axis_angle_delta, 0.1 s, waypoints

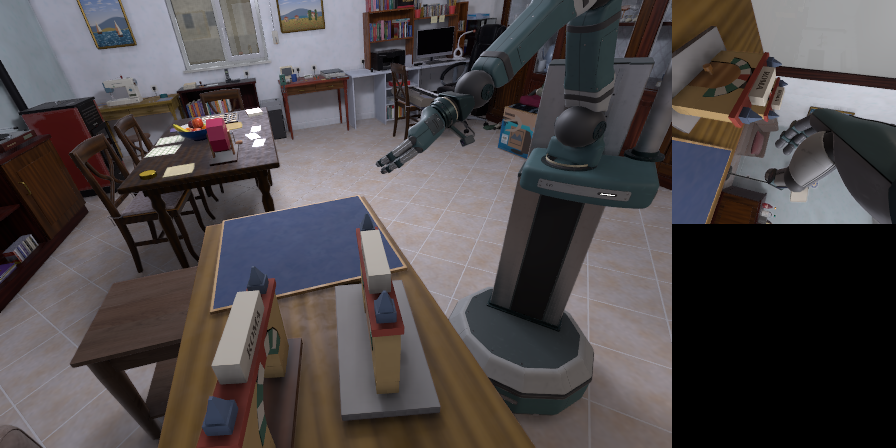R 588 -315 319, 29 -75 -59, 96 26 14, 33, tips 15 23 124, 24 71 125, 6 71 125. Base. Camera 1178 2 589, -66 -53 -53, -58 81 -9

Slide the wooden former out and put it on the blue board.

position: 4.6 2.9 0.2; rotation: -0.64 -0.01 0.77 8.1; gripper: 2.7; thumb: 0.0 0.3 -0.1; index: 0.0 -0.2 0.0; middle: 0.0 -0.1 -0.1
base: 0.0 0.0 0.0
